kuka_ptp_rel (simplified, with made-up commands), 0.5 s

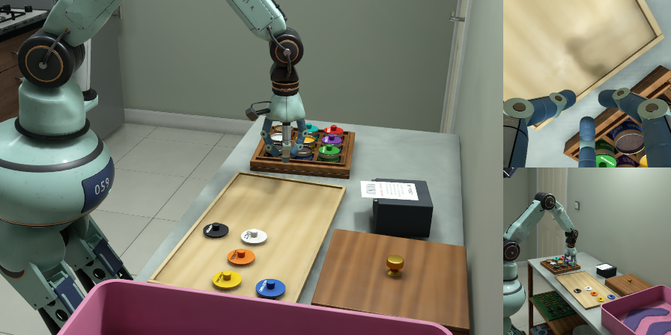R joints -14 31 102 -3 38 -91, 472 128 888, 1 1 -100, -29 96 1, 28, tips 0 -22 146, 19 11 146, -19 11 146. Torso joints 271. Base. Camera 764 -1198 1484, -25 87 -42, 96 27 0

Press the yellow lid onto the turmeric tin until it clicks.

PTP_REL {A1 13.56, A2 -1.60, A3 3.43, A4 2.78, A5 -1.88, A6 -14.27}
GRIP(28.9)
